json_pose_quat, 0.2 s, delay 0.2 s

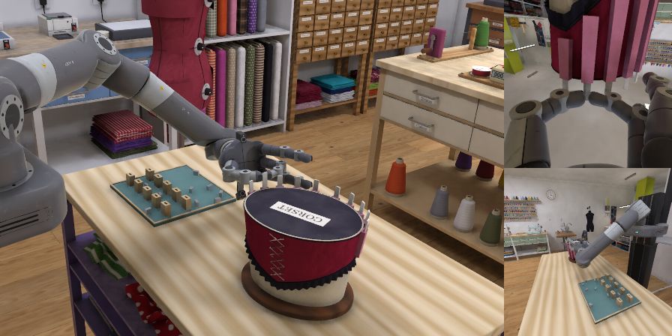R 581 -124 988, -34 -93 13, 94 -34 1, 4, tips 0 -16 158, 30 95 176, 0 11 160, -30 94 177. Base. Camera -201 -898 1520, 63 65 -42, 73 -68 4
{"arm": {"position": [0.581, -0.124, 0.988], "rotation": [0.433, 0.543, 0.375, -0.614], "gripper": 0.004, "thumb": [0.000, -0.016, 0.158], "index": [0.030, 0.095, 0.176], "middle": [0.000, 0.011, 0.160], "ring": [-0.030, 0.094, 0.177]}, "base": [0.000, 0.000, 0.000]}

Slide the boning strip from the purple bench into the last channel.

{"arm": {"position": [0.581, -0.125, 0.978], "rotation": [0.433, 0.544, 0.376, -0.612], "gripper": 0.000, "thumb": [0.000, -0.012, 0.156], "index": [0.030, 0.095, 0.177], "middle": [0.000, 0.006, 0.158]}}
